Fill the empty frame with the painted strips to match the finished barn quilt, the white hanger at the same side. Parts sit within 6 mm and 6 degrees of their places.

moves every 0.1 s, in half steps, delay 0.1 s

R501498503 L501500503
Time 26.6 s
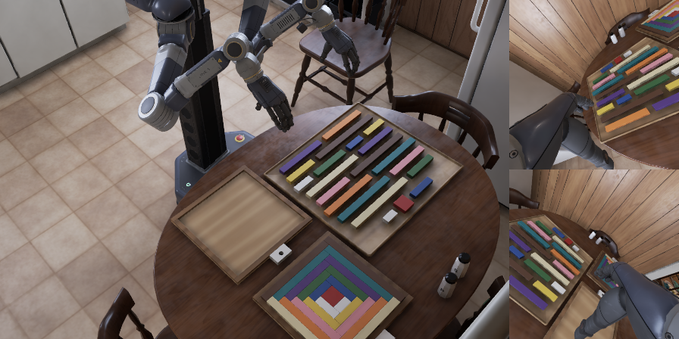C550 R500780536500600500577500437096t515488623i521606624m504606625r487607622l472604602e416771535 L554798612500600500423500563096t515512623i521394624m504394625r487393622l472396602e478796630

B501499496
B502498487
L499498502 B504497475
R497500501 L497498501 B507495463
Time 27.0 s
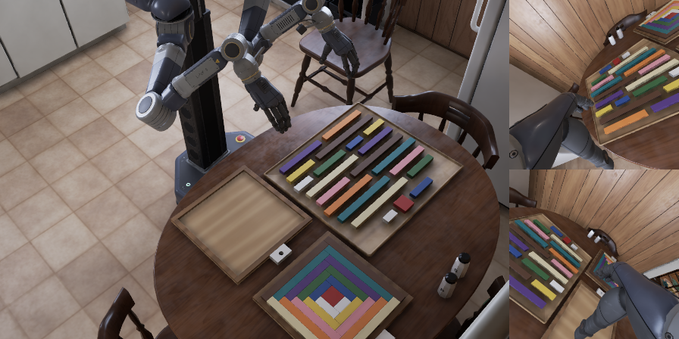C550 R496780533500600500575500434096t515488623i521606624m504606625r487607622l472604602e412771535 L553798607500600500425500566096t515512623i521394624m504394625r487393622l472396602e477796628

B509492451
B510491442
B511490434
B513489429
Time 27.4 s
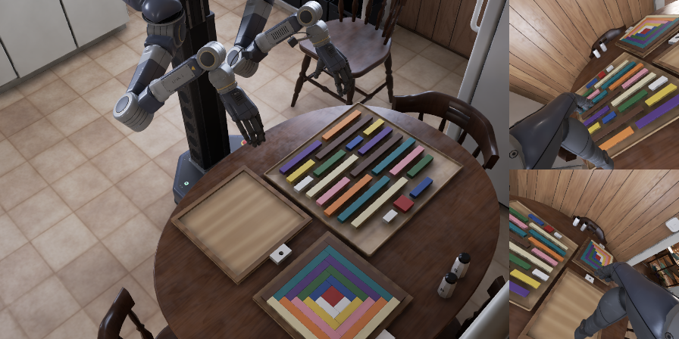C550 R474780520500600500562500422096t515488623i521606624m504606625r487607622l472604602e392771537 L543799583500600500438500578096t515512623i521394624m504394625r487393622l472396602e472796617

B513488426
B513488425
B513488425
B512489428
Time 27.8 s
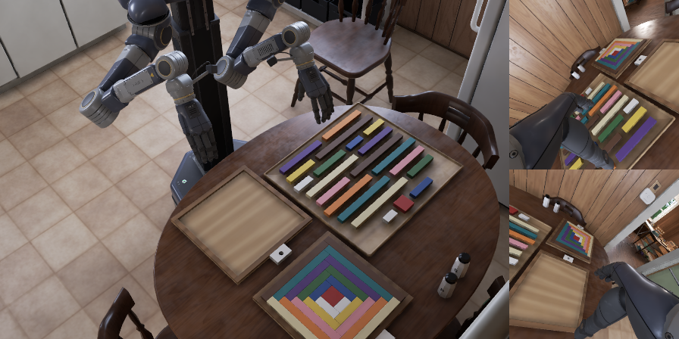C550 R442780509500600500543500410096t515488623i521606624m504606625r487607622l472604602e366771544 L523798554500600501457500590096t515512623i521394624m504394625r487393622l472396602e462796604

B511490434
B510491442
B509493451
B507495461
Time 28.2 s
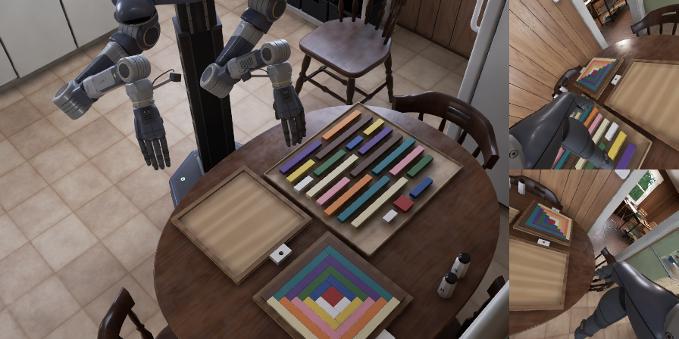C550 R415780506500600500526500403096t515488623i521606624m504606625r487607622l472604602e347771554 L504798536500600501474500597096t515512623i521394624m504394625r487393622l472396602e453796595

B505496473
B502498486
hold
hold
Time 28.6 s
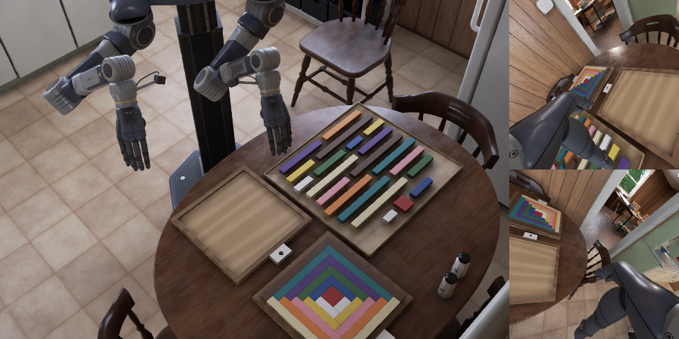C550 R408780506500600500521500402096t515488623i521606624m504606625r487607622l472604602e342771558 L497798531500600501479500598096t515512623i521394624m504394625r487393622l472396602e450796593

hold
hold
hold
hold
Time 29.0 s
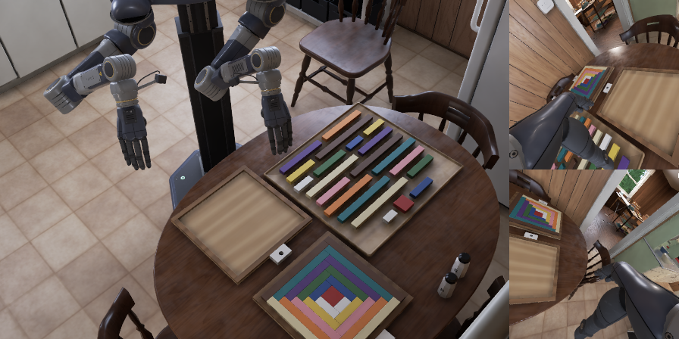C550 R408780506500600500521500402096t515488623i521606624m504606625r487607622l472604602e342771557 L498798531500600500479500598096t515512623i521394624m504394625r487393622l472396602e450796594

hold
hold
hold
R502508501e500510500 L502510501e501510498
R501526503e500528500 L502526501e500526500
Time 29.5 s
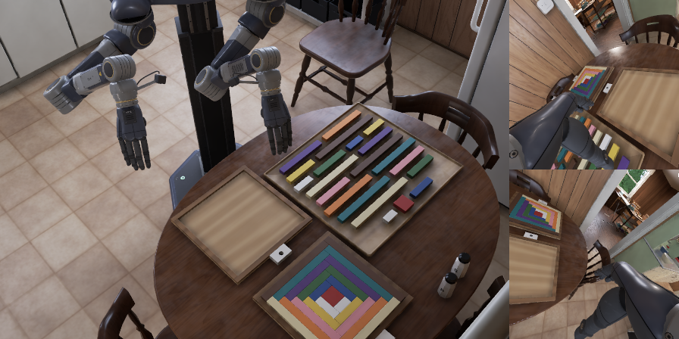C550 R408780506500600500521500402096t515488623i521606624m504606625r487607622l472604602e342772558 L498799531500600500479500598096t515512623i521394624m504394625r487393622l472396602e450797594

R501540503e502542501 L501540503e501540503
R502546501e501546503 L501546503e502546504
R503544502e500544500 L502546504e501544503
R502534504e499538497 L502536504e499538494
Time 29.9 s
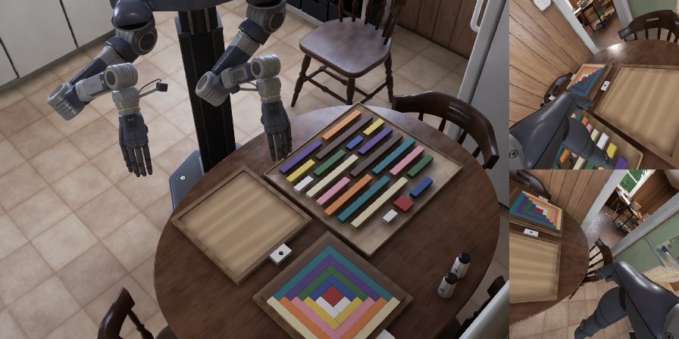C550 R408789506500600500521500402096t515488623i521606624m504606625r487607622l472604602e342781558 L498808531500600501479500598096t515512623i521394624m504394625r487393622l472396602e450806595

R501518503e501524496 L502518501e499524490
L502504501e500506493
hold
R502498504
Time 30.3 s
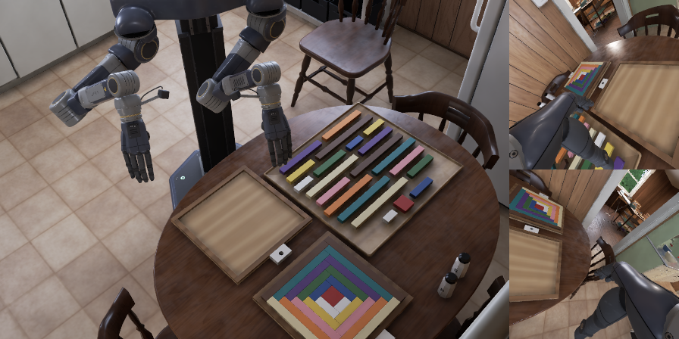C550 R408793506500600500521500402096t515488623i521606624m504606625r487607622l472604602e342784557 L498812531500600500479500598096t515512623i521394624m504394625r487393622l472396602e450809593

hold
hold
hold
L501494498497502501500
L498488492494502501500e505500492
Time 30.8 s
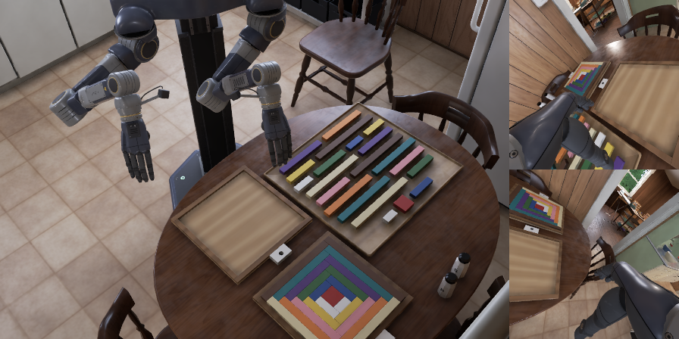C550 R408793506500600500521500402096t515488623i521606624m504606625r487607622l472604602e342784557 L498812531500600500479500598096t515512623i521394624m504394625r487393622l472396602e450809593

L497480483493504500500e512500486
L495472478490506501500e515498481
L493462474487508501500e517496478
L492456468486508500500e522498474
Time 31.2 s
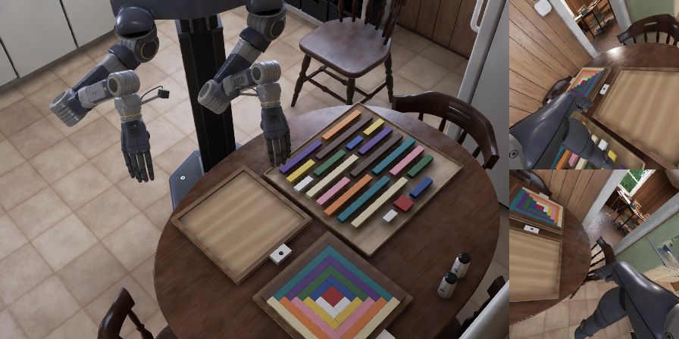C550 R408793506500600500521500402096t515488623i521606624m504606625r487607622l472604602e342784557 L497806527500600494483506598096t515512623i521394624m504394625r487393622l472396602e453809590

L491448466483510501500e528496468
L490442465483512501500e532496466
L487438465482514498500e539496463
L487436465482516495500e544496462
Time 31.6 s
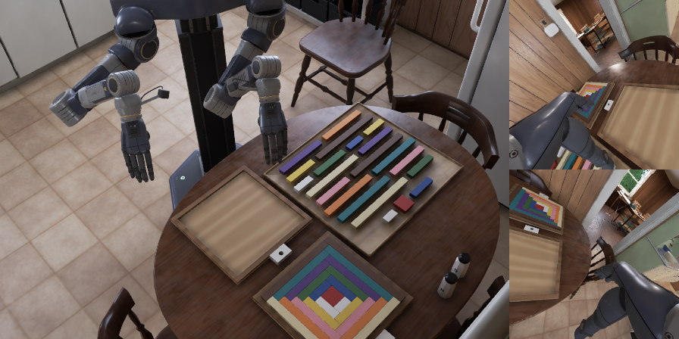C550 R408793506500600500521500402096t515488623i521606624m504606625r487607622l472604602e342784558 L494795518499598482491518598096t515512623i521394624m504394625r487393622l472396602e459808582

L486436467483518493500e550494461
L485438471484520492500e554494461
L485442476488520490500e560494463
L483450479490520486500e569492464
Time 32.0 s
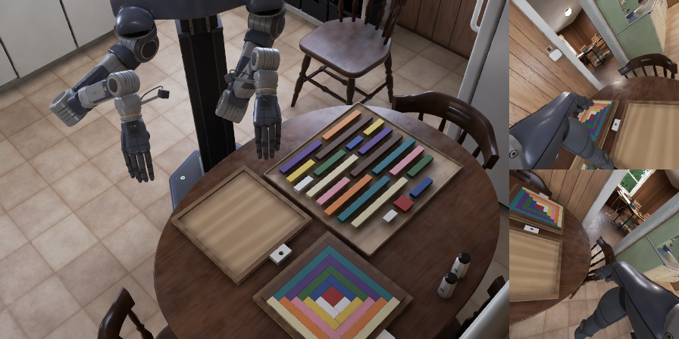C550 R408793506500600500521500402096t515488623i521606624m504606625r487607622l472604602e342784558 L491781510502596470506529595096t515512623i521394624m504394625r487393622l472396602e471806574

L485462483494522484500e574492467
L490474486498520482500e579490471
L494484487503518481500e583488476
L502498487508514481500e589486482
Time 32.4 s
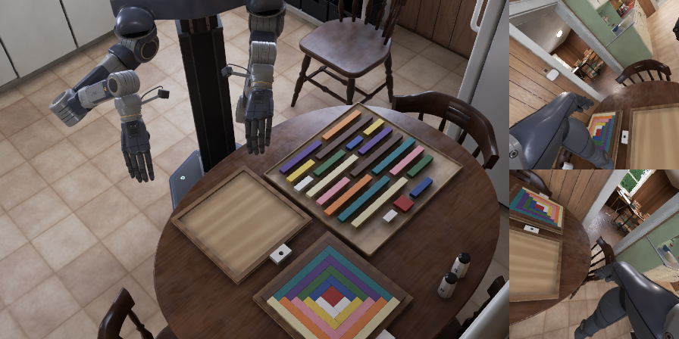C550 R408793506500600500521500402096t515488623i521606624m504606625r487607622l472604602e342784558 L488773506510594467525529592096t515512623i521394624m504394625r487393622l472396602e488804567

L514510485509508482500e596486489
L530520479510500485500e601486495
L548528471510492492500e603484503
L564534465508484498500e607482513
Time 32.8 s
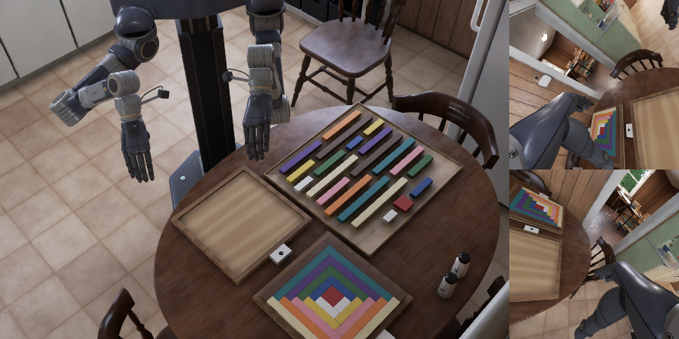C550 R408793506500600500521500402096t515488623i521606624m504606625r487607622l472604602e342784558 L492776501522594474531518593096t515512623i521394624m504394625r487393622l472396602e510801566

L577540462508476503500e606480522
L591544464504470508500e602478531
L602550469502466511500e596480539
L612556478504462512500e590480545
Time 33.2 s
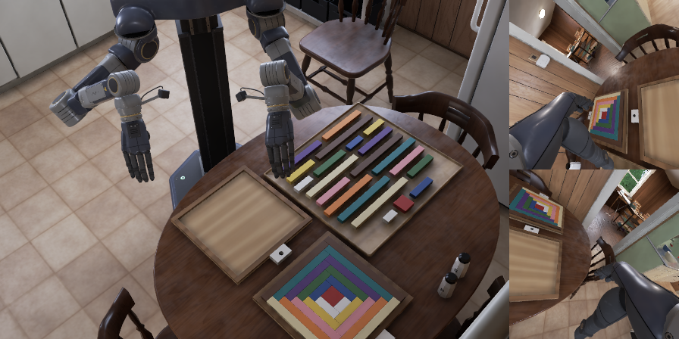C550 R408793506500600500521500402096t515488623i521606624m504606625r487607622l472604602e342784558 L510786493523596484512513598096t515512623i521394624m504394625r487393622l472396602e533796572

L618560489506462513500e582478549
L623562499503462514500e576478555
L623564509503460514500e569482559
L621564520503460514500e558482557
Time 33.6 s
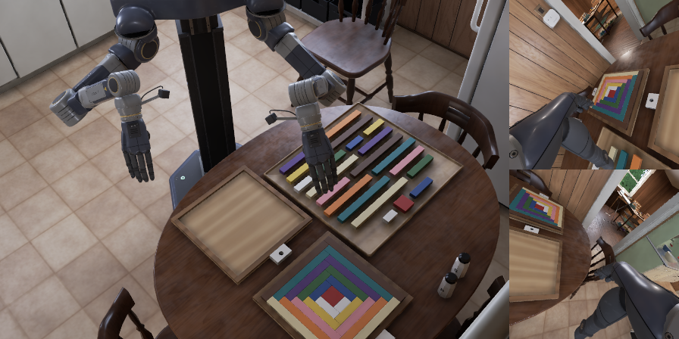C550 R408793506500600500521500402096t515488623i521606624m504606625r487607622l472604602e342784558 L536800491516598494481509598096t515512623i521394624m504394625r487393622l472396602e550792584

L618560528501462513500e551482557
L614558534501464513500e543484555
L603552539502466511500e536484550
L593544540502470508500e530486546
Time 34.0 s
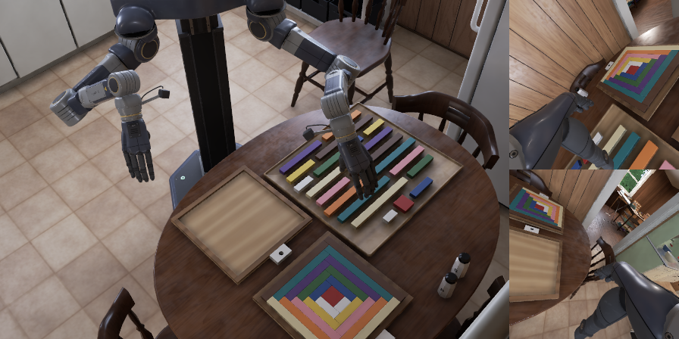C550 R408793506500600500521500402096t515488623i521606624m504606625r487607622l472604602e342784558 L561814498507600499453504588096t515512623i521394624m504394625r487393622l472396602e560788597

L582538539500472507500e523488541
L568532538498476506500e517492535
L556526535499480504500e513494528
L540518526499486504500e510492518
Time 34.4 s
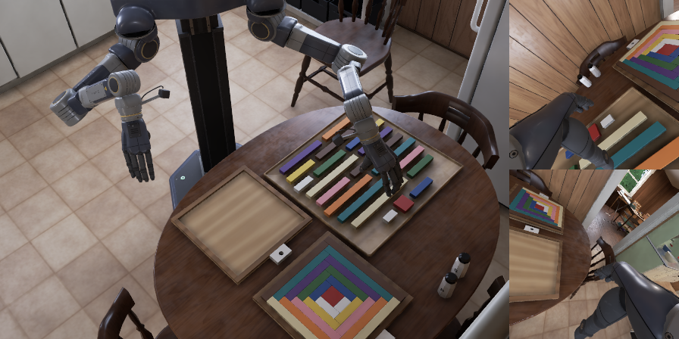C550 R408793506500600500521500402096t515488623i521606624m504606625r487607622l472604602e342784558 L578822506502600500437501577096t515512623i521394624m504394625r487393622l472396602e564786605

L525510516499490502500e507492512
L512504510
hold
hold
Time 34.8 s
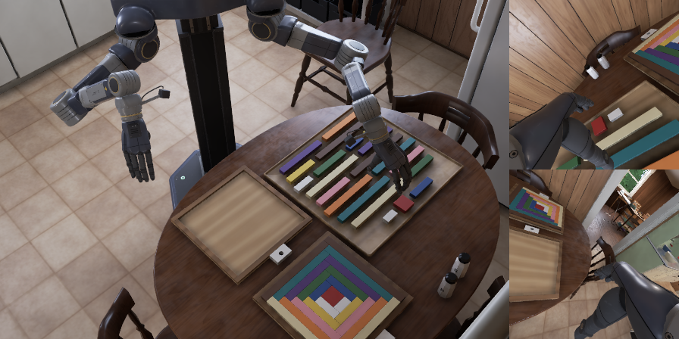C550 R408793506500600500521500402096t515488623i521606624m504606625r487607622l472604602e342784558 L584824509500600500432500573096t515512623i521394624m504394625r487393622l472396602e565785608

hold
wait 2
L496498502
hold
L498498503
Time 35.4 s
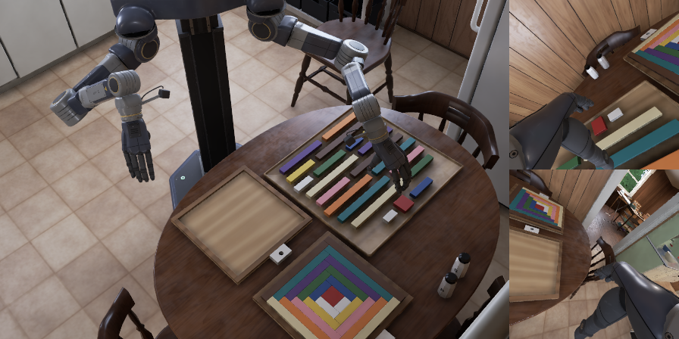C550 R408793506500600500521500402096t515488623i521606624m504606625r487607622l472604602e342784558 L583824509500600500432500573096t515512623i521394624m504394625r487393622l472396602e565785607

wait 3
Li501500500r500507501l500501500
Li502500500m501500500r500533498l502518507
Lm502500500r502561474l505549500
Li502500500r502554453l507562474
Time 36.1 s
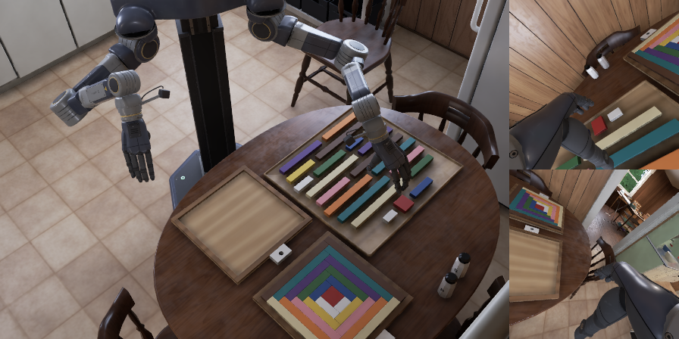C550 R408793506500600500521500402096t515488623i521606624m504606625r487607622l472604602e342784558 L583824509500600500432500573096t515512623i522395624m505394625r487417622l473408607e565785608

Lr504529453l505542454
hold
Lr500501491l501500481
Lr500500495l501499493
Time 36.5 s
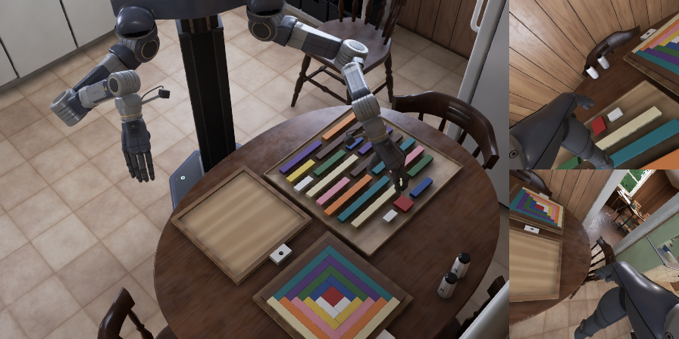C550 R408793506500600500521500402096t515488623i521606624m504606625r487607622l472604602e342784558 L583824509500600500432500573096t515512623i524395624m506394625r490461571l478461565e565785608

R491500506500502500500 L499504502t500493501i500510501m500508500r500499496
R477500516500506500500 L501518503t500488501i500515501m500512500
R461498527500512500500 L501534503t500488501i500513500m500512500
R448498535500516500500e470504538 L502546501t500488500i500511500m500512500
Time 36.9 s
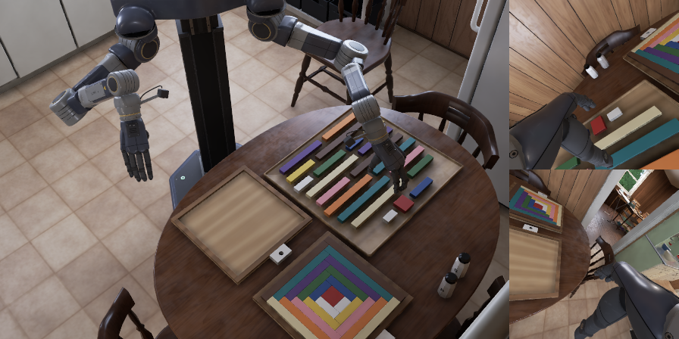C550 R405793508500600500518500402096t515488623i521606624m504606625r487607622l472604602e339785561 L583827509500600500432500573083t515503624i524407626m506403625r490460567l479461560e564787608

R438498540500518500500e455488554 L499554502t500487500i500512500m500512500
R429498546500520500500e444476571 L499554502500500500500t500487500i500512500m500512500
R421498551500524500500e446476582 L499550502t500488500i500512500m500512500
R418500552500524500500e451478592 L499542502500498500500t500489500i500505500m500512500
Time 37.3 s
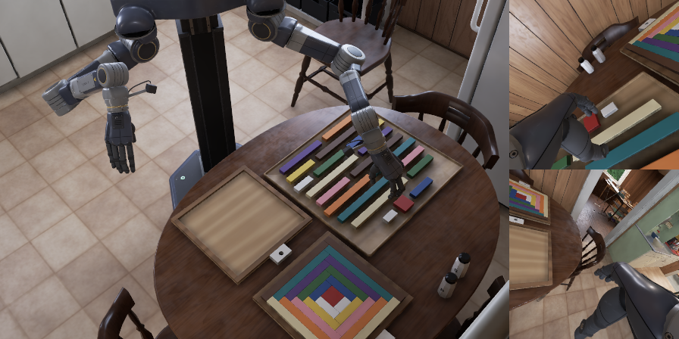C550 R391793517500600500503500400096t515488623i521606624m504606625r487607622l472604602e328782576 L583839509500600500432500573053t515488624i524422625m506418625r490460566l479461560e562793608

R420500553500524500500e461480596 L501528503t500491500i500505500m500505500
R423500552502524501500e472496589 L499512502t500498500i500504500m500505500
R425498549502522501500e486510579 Lt500497500
R433498544500520500500e493516572 Lt500495499i499503499m500504499r500500499
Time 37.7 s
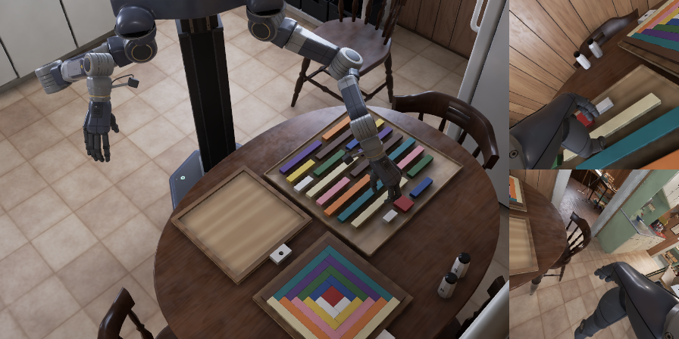C550 R373793528500600500484500401096t515488623i521606624m504606625r487607622l472604602e322781596 L583844509500600500431500573036t515479624i524429625m506427625r490460566l479461560e561794608

R441500538500518500500e498514561 Lt500498500i500501500m500501500
R453500531502514501500 Lt500495499i500503499m500503499
R469498522502510501500 Lt500501500i500499500m501500500
R485498512500504500500
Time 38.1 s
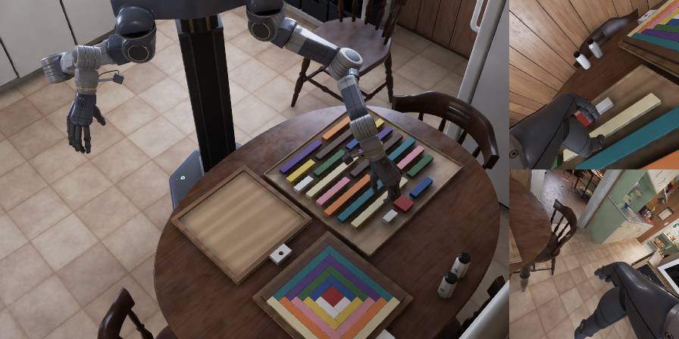C550 R362793535500600500472500404096t515488623i521606624m504606625r487607622l472604602e322784608 L583844509500600500431500573029t515475624i524432625m506431625r490460566l479461560e561794608

Li500498501m500499501
R500500500
hold
hold
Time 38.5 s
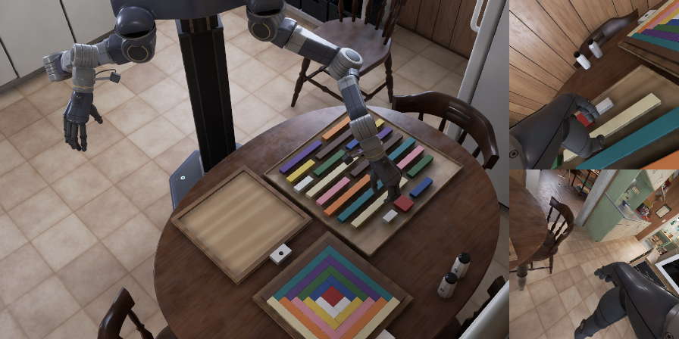C550 R361793536500600500472500404096t515488623i521606624m504606625r487607622l472604602e322784608 L583844509500600500431500573032t515477624i524429626m506430626r490460566l479461560e561794608

hold
R499498504 L502498501
hold
L501498503
hold
L501500503
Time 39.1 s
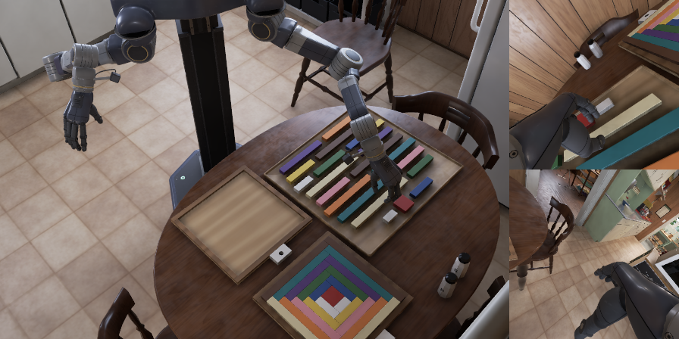C550 R361793536500600500472500404096t515488623i521606624m504606625r487607622l472604602e322784608 L584844509500600500431500573032t515477624i524429626m506430626r490460566l479461560e561794608

L499502502
L499516502
L499530502
L499534502
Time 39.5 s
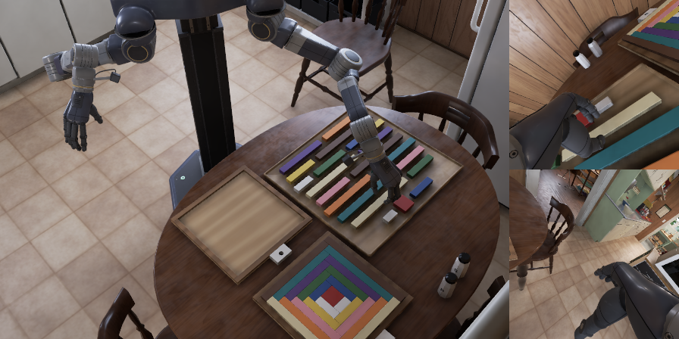C550 R361793536500600500472500404096t515488623i521606624m504606625r487607622l472604602e322784608 L584848509500600500431500573032t515477624i524429626m506430626r490460566l479461560e561796608

L499528502t500497501i500504500m500504500
L499518502t500496501i500506500m500506500
L499510502t500495500i500506500m500506500
L499504502t500494500i500506500m500505500
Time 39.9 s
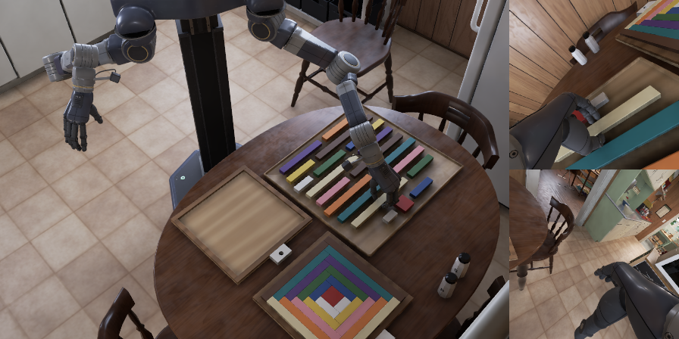C550 R361793536500600500472500404096t515488623i521606624m504606625r487607622l472604602e322784608 L583852509500600500431500573023t515473625i524435626m506435626r490460566l479461560e559798608

Lt500496499i500502499m500502499
Lt501489497i499504498m500504498r500500498l500500498
Lt502482494i499508497m500507496r500500497
Lt502480493i499510497m500509496r500500497l500500497
L499490502t501481494m500510496r500500497
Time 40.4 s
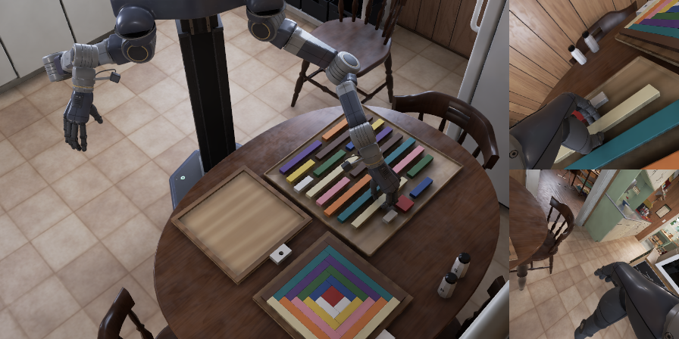C550 R361793536500600500472500404096t515488623i521606624m504606625r487607622l472604602e322784608 L583853509500600500431500573019t515470624i524436625m506436625r490460564l479460558e559798608

L499478502m499510496r500500497l501499498e507486500
L491460499497504501500r500500497l501499498e511480502
L476448496497508501500r500500497l501499498
L447452489494518501500l500500498
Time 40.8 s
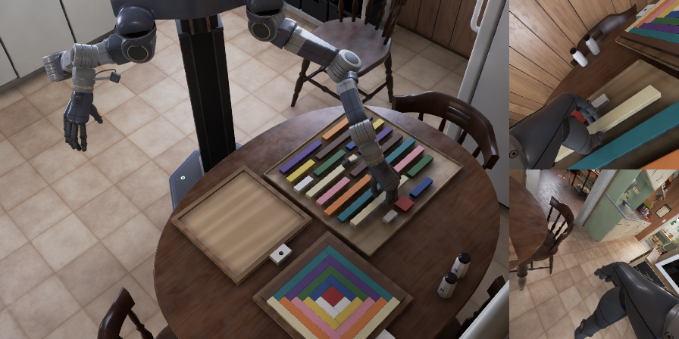C550 R361793536500600500472500404096t515488623i521606624m504606625r487607622l472604602e322784608 L582847509500600499433501574018t515470624i524436625m506436625r490460560l479460555e561795609

L417468481493528500500r500499497l500500498
L400484477493534500500e496508499
L396494477490536501500t502482494i498510497l500499498e495510497
L396498477490536501500e492512495
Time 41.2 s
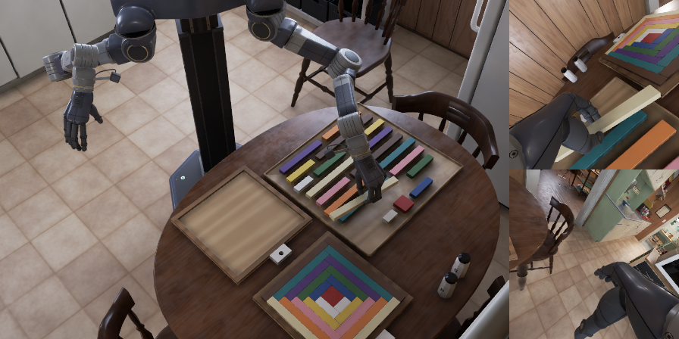C550 R361793536500600500472500404096t515488623i521606624m504606625r487607622l472604602e322784608 L564841504499600494450505587018t515470624i524437625m506436625r490459557l479459552e560797609

L396500480490536501500r499499499e489512488
L397500478490536501500e488510485
L397498478492534502500e487510480
L396498477492534502500r500498499e486508474
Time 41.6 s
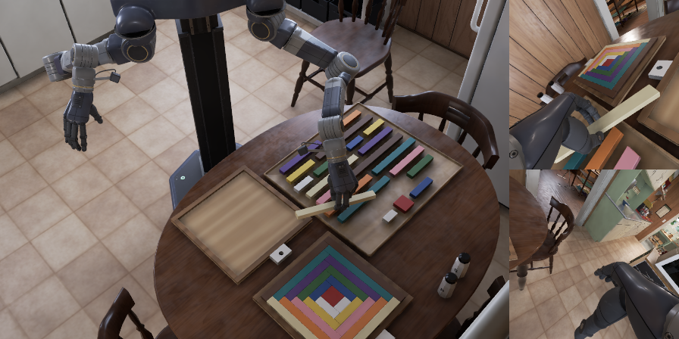C550 R361793536500600500472500404096t515488623i521606624m504606625r487607622l472604602e322784608 L541841499497599487475511596018t515470624i523437625m506437625r490458556l478458551e558799606

L396498477490536501500e485504471
L397498478490536501500e484502470
L400498477490536501500e481502466
L398500476490534501500e479500462
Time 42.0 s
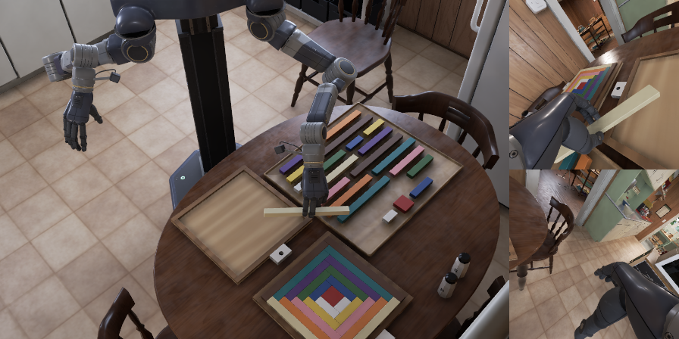C550 R361793536500600500472500404096t515488623i521606624m504606625r487607622l472604602e322784608 L518841493492598482502518598018t515470624i523437625m506437625r490457556l478458551e554800599

L398498476489534502500e478496457
L398498476489536502500e475492455
L400498477490536501500e470492451
L399498479490534501500e466490449
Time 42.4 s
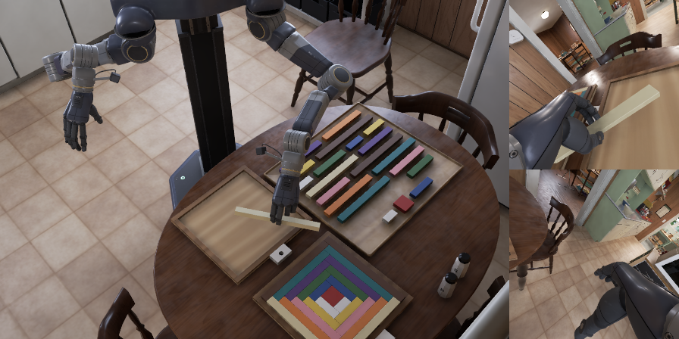C550 R360793536500600500472500404096t515488623i521606624m504606625r487607622l472604602e322784608 L495841487486597478528525593018t515470624i523437625m506437625r490457556l478458551e549798589

L397498478490534501500
L398498476490534501500
L400498477490534501500
L409500478492532502500
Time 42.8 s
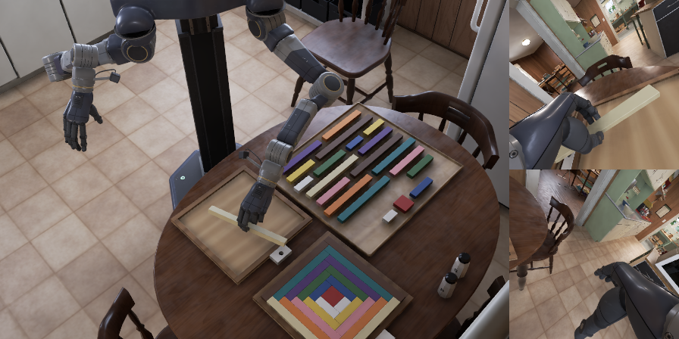C550 R360793536500600500472500404096t515488623i521606624m504606625r487607622l472604602e322784608 L472841481480595476551531581018t515470624i523437625m506437625r490457556l478458551e539797577

L417502481492530502500
L432508487493524500500
L449512490493518500500
L470514495494512501500e467508488
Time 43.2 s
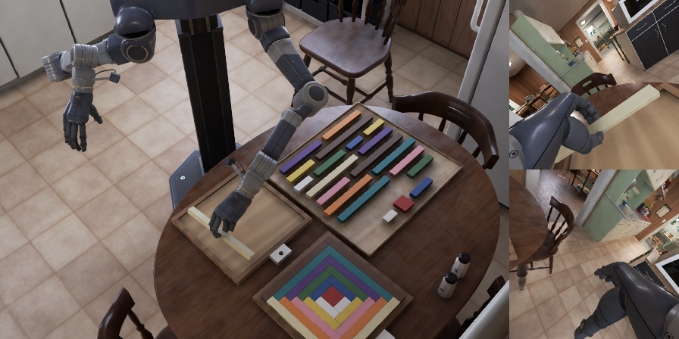C550 R360793536500600500472500404096t515488623i521606624m504606625r487607622l472604602e322784609 L455842477475594476566535567018t515470624i523437625m506437625r490457556l478458551e526799571

L487514498
hold
L501500503
hold
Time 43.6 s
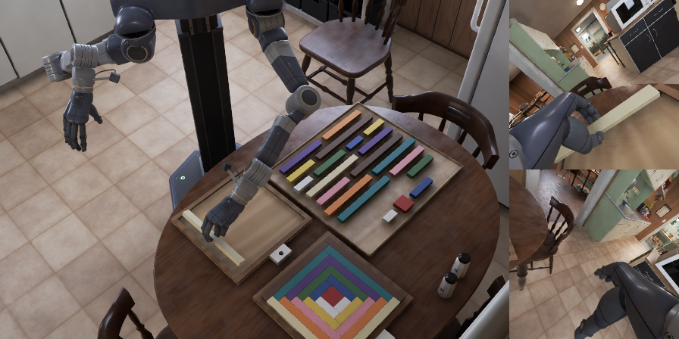C550 R360793536500600500472500404096t515488623i521606624m504606625r487607622l472604602e322784608 L452845476474593475568536564018t515470624i523437625m506437625r490457556l478458551e524800570

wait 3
L502498504
hold
L503498502
hold
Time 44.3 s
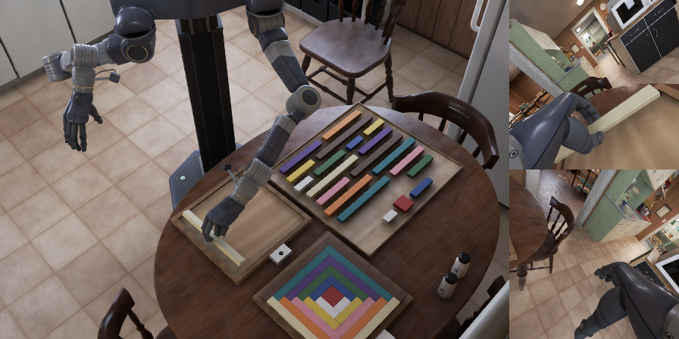C550 R360793536500600500472500404096t515488623i521606624m504606625r487607622l472604602e322784609 L452845476474593475568536564018t515470624i523437625m506437625r490457556l478458551e524800570

hold
L497510501501502498500
L496520499502504497500
L497522498
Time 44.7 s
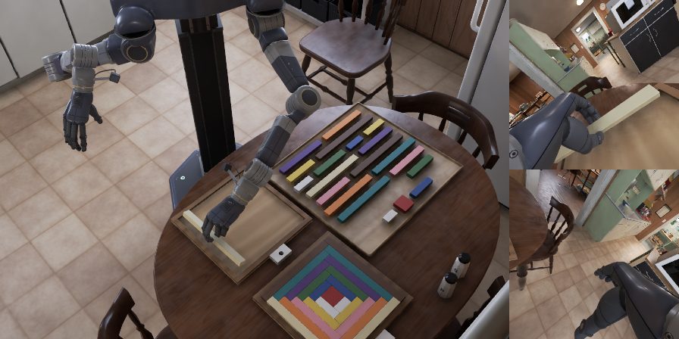C550 R360793536500600500472500404096t515488623i521606624m504606625r487607622l472604602e322784609 L452847476474594476569535563018t515470624i523437625m506437625r490457556l478458551e522800570

L499518497t501486496i499507498m500507498
L499512497t500495499i500503499m500502499
L501504498t500501500i500499500m500499500
L503502499t500502500i500498500m500498500
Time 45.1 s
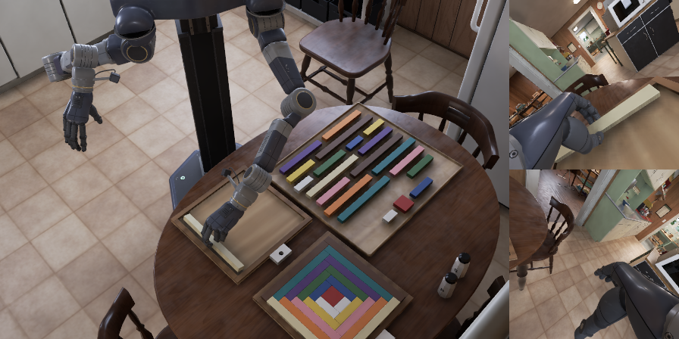C550 R360793536500600500472500404096t515488623i521606624m504606625r487607622l472604602e322784609 L451851475475594477570534563020t515471624i524436625m506436625r490457556l478458551e520801569

L502504501t500503500i500497500m500497500
Li500497500
Li500498500m500498500r500502502l500501501
Lr500502504
